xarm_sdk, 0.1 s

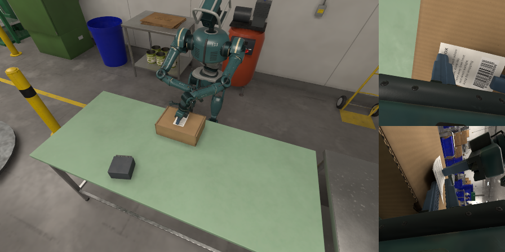R 539 -1 947, 98 1 -21, 21 0 98, 13. L 638 -8 941, 19 -25 -95, -98 0 -19, 0. Base. Camera 1426 363 1857, -63 -23 -74, -36 93 2
right.set_servo_cartesian([538.8, -0.8, 946.7, 101.8, -0.3, 90.7])
right.set_gripper_position(102)
left.set_servo_cartesian([637.9, -8.1, 940.6, -168.4, -14.1, -92.9])
left.set_gripper_position(0)
base.move(0.0, 0.0, 0.0)

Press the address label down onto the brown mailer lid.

right.set_servo_cartesian([524.8, -1.3, 946.7, 101.9, -0.3, 90.7])
left.set_servo_cartesian([637.8, -8.1, 938.6, -168.4, -14.2, -92.9])
